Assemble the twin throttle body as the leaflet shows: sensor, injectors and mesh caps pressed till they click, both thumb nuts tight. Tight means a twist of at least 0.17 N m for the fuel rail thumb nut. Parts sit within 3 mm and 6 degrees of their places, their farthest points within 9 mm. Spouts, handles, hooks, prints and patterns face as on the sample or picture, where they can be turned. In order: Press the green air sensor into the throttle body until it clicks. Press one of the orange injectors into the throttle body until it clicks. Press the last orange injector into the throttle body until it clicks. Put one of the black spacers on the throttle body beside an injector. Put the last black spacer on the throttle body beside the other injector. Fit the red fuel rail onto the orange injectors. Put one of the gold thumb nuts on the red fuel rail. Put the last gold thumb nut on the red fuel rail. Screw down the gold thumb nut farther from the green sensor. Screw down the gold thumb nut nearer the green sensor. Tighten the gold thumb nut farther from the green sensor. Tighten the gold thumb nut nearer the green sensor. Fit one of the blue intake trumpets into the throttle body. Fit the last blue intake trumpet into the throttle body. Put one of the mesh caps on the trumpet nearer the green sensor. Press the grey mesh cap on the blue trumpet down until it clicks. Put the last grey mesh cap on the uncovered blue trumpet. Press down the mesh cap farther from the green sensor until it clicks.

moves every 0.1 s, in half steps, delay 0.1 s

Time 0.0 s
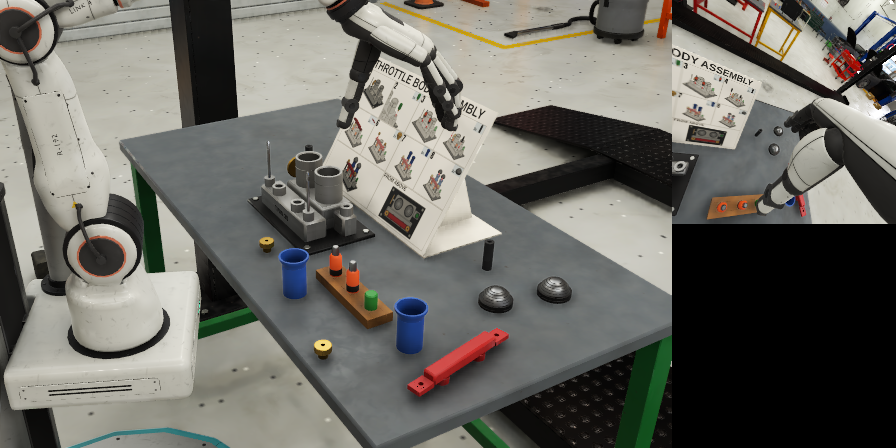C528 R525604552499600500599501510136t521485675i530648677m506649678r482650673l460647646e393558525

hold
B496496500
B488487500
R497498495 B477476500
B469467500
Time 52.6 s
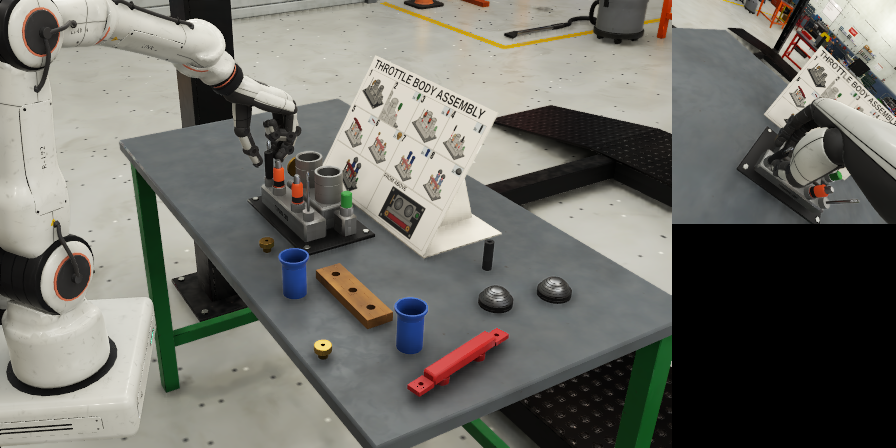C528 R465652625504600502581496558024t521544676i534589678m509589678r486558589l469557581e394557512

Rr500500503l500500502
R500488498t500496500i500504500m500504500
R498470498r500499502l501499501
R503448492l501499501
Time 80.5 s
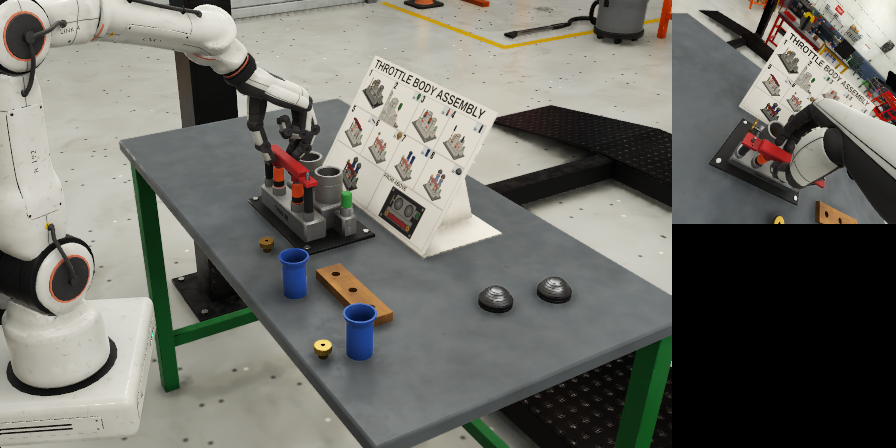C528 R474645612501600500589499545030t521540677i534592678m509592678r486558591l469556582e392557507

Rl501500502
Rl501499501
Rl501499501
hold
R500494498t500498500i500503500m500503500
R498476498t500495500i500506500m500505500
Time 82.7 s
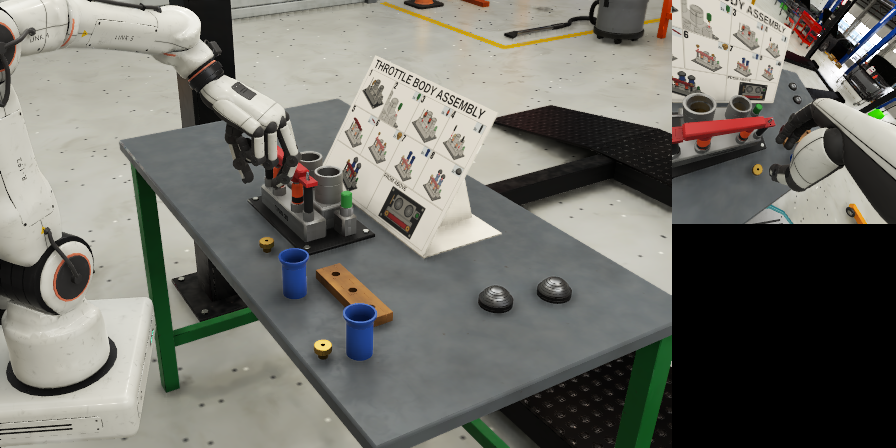C528 R467646580503600499595497470040t521536677i534597678m509597678r486557594l470555584e386557496

R499590496500502500500
R498566498
R500542498
R500520498
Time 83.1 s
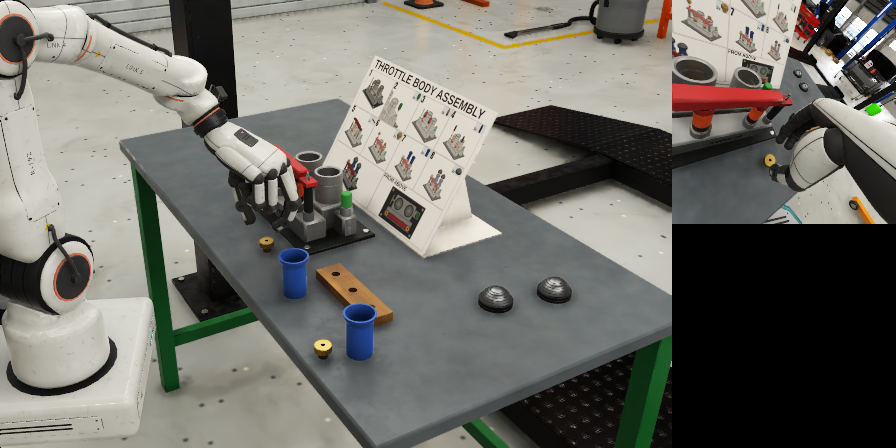C528 R467667579502600498594497467040t521535677i534597678m509597678r486557594l470555584e390557504

hold
hold
R498500498
R498508498
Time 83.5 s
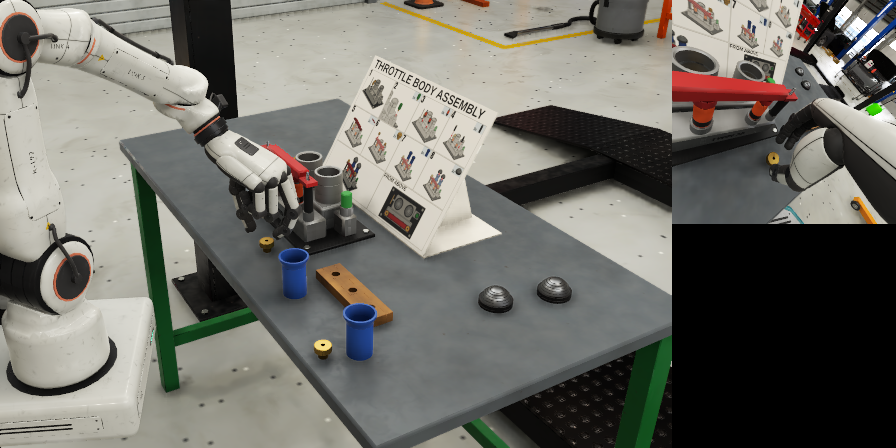C528 R467668579503600498594497467040t521535677i534597678m509597678r486557594l470555584e390557504

R498518500
R500524500
R500524498
R500518498
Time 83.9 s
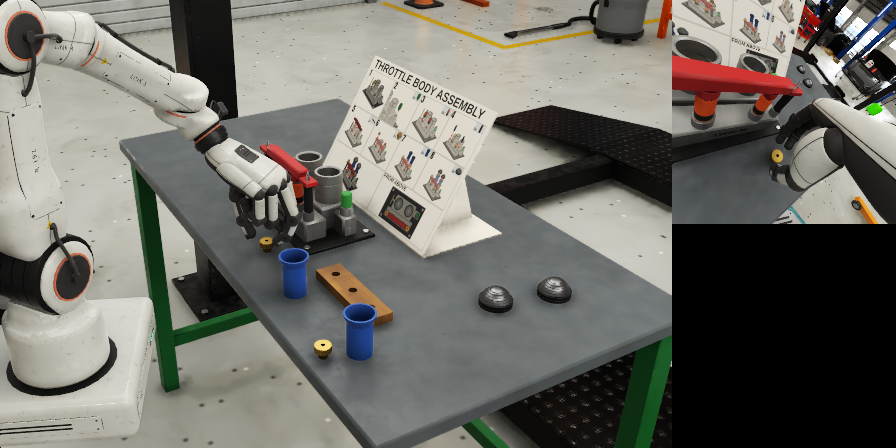C528 R467673579503600498594497467040t521535677i534597678m509597678r486557594l470555584e392557507

R500514498
R500508498
hold
hold
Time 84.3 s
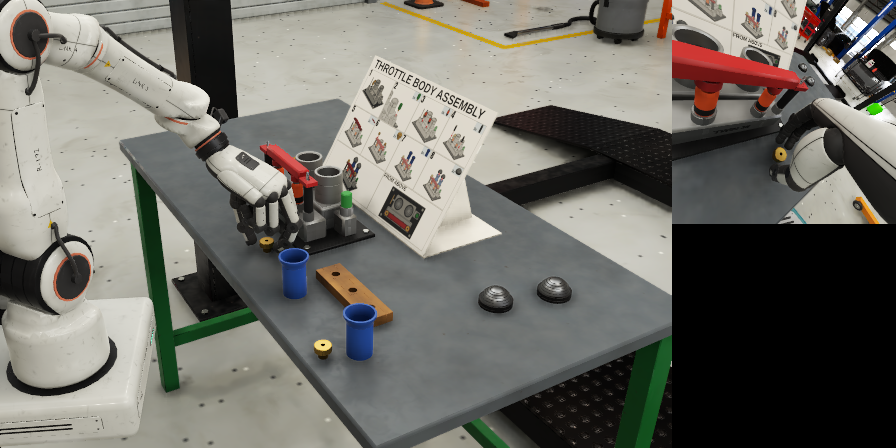C528 R467676579503600498594497467040t521535677i534597678m509597678r486557594l470555584e392557508

Rt500505500i500496500m500497500
Rt500507500i500494500m500495500
Rt500507500i500494500m500495500
Rt500506500i500494500m500495500
Rt500505500i500494500m500495500
